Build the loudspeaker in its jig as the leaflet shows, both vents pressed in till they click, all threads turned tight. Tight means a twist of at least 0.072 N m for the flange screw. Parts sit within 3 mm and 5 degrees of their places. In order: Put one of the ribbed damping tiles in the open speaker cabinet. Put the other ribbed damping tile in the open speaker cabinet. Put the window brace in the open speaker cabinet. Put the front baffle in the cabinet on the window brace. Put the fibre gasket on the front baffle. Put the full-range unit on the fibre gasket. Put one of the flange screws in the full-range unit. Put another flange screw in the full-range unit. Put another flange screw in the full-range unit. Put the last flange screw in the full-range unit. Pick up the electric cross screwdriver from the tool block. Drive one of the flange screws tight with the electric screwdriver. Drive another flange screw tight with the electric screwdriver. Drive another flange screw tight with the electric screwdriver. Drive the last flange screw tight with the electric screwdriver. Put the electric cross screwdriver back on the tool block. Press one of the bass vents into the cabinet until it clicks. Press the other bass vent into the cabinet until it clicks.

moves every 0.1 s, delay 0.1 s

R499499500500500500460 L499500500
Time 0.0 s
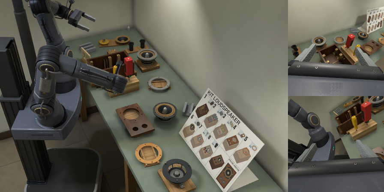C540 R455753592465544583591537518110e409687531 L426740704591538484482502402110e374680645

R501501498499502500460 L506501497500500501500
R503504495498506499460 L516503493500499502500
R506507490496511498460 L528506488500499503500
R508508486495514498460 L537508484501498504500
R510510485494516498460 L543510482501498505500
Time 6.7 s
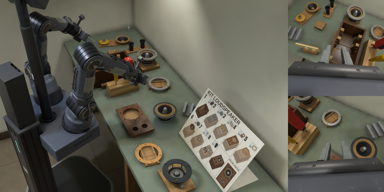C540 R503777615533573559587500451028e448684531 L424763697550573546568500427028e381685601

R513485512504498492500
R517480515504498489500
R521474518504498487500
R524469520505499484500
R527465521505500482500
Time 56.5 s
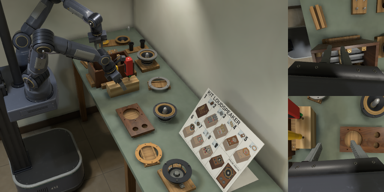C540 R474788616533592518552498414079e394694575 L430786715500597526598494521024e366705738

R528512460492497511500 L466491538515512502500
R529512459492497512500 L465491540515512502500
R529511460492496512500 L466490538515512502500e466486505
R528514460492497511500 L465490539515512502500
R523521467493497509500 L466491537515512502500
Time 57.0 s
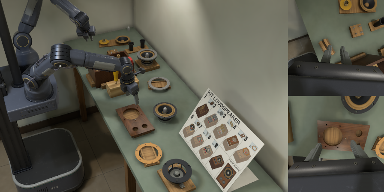C540 R491795592508599506559500419079e416713570 L411781737507585553600495494024e344694741

R516526477495498506500 L470491533513511501500
R508526488497499503500 L476493526510509501500
R502520496 L483495518507506501500
R500511500 L490497510
hold
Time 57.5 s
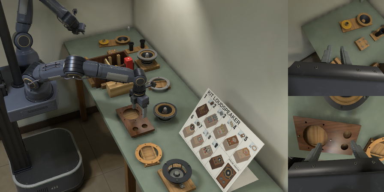C540 R497807584500600500561500421079e424723571 L399778751515574566598500478024e331690739

hold
L499500500501500500500
hold
R499502501
R499513501
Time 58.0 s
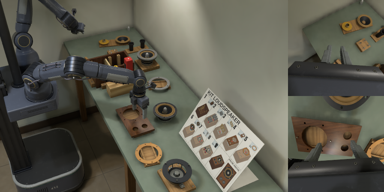C540 R497808584500600500561500421079e424724571 L398777752515573567597500477024e331689739

R499525501
R499531501
R499531502
R499524502
R499516501
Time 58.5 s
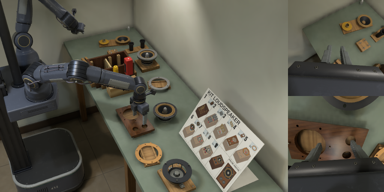C540 R498822585500600500561500420079e428731570 L398777752515573567597500477024e331689739

R499507500
R499501500
R499498500500499500460
R499498501500499500460
R499499501500500500460
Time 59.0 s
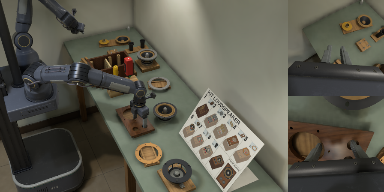C540 R498825584500600500561500421079e428732570 L398777752515573567597500477024e331689739

R499499500500500500460
R499499500500500500490
R499499500500500500490
R499499500500500500490
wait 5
R499485500
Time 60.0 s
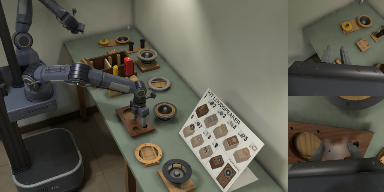C540 R498825585500600500561500421063e428732570 L398777752515573567597500477024e331689739

R498470500
R498455501
R498446503500501500500
R495443509500503500500
R491444516500506500500
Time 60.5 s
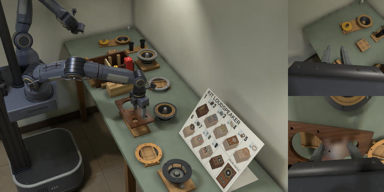C540 R497806585500600500560500420063e424724571 L398777751515573567597500477024e331689739

R486451526500510500500
R482457534501514500500
R480460539500516500500
R479462540500516500500
R479465541500516500500
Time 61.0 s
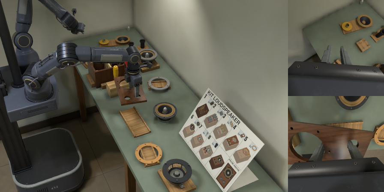C540 R489782601501600499541499409063e416709576 L398777752515573567597500477024e331689739

R477468543501517501500
R476473546501519501500
R475480547501520500500
R475488548500520500500
R474493550500520500500
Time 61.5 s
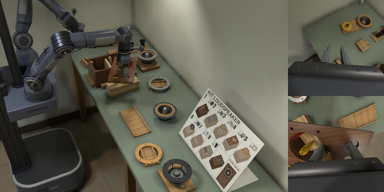C540 R476768627501600500504500400063e410699586 L398777752515573567597500477024e331689739

R474496550500520501500
R475497548501519500500
R475499549501520500500
R474500549501520500500
R475501549501520500500
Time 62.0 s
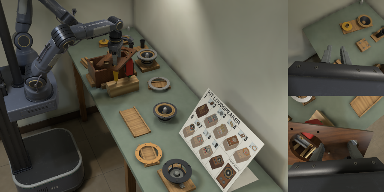C540 R464768651501600500471500404063e410697594 L398777752515573567597500477024e331689739

R476504548501520500500
R475510548500520501500
R475517547500520501500
R477524545501518500500
R478529543501517500500
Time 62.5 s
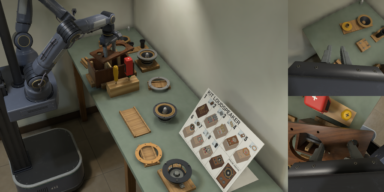C540 R451775679500600500437500422063e415698612 L398778752515573567597500477024e331689739

R479533540501517500500
R481533536501515500500
R486529525501511500500
R492522513500506500500
R497511505
